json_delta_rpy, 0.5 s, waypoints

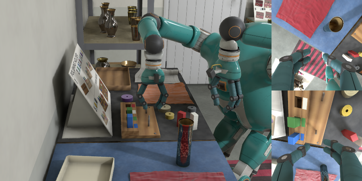R 570 22 115, 5 7 -100, -96 28 -3, 35, tips 0 -27 146, 12 25 146, -12 25 146. L 517 320 225, 0 0 -100, 0 -100 0, 31, tips 0 25 145, 12 -24 147, -12 -24 147. Base. Camera 1267 964 661, -51 -77 -38, -84 55 1

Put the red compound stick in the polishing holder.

{"right": {"position": {"x": -113.0, "y": 33.7, "z": -13.2}, "rotation": {"roll": -4.0, "pitch": 2.3, "yaw": 32.1}, "grip": 0.32, "thumb": {"thumb_x": 0.0, "thumb_y": -3.6, "thumb_z": 0.0}, "index": {"index_x": 0.0, "index_y": 4.0, "index_z": 0.1}, "middle": {"middle_x": 0.0, "middle_y": 3.1, "middle_z": 0.0}}, "left": {"position": {"x": 0.2, "y": 0.0, "z": -0.3}, "thumb": {"thumb_x": 0.0, "thumb_y": 0.6, "thumb_z": 0.3}, "index": {"index_x": 0.0, "index_y": -0.4, "index_z": 0.1}, "middle": {"middle_x": 0.0, "middle_y": -0.4, "middle_z": 0.1}}, "base": {"forward": 0.1, "left": 0.0, "turn_left": 0.0}}
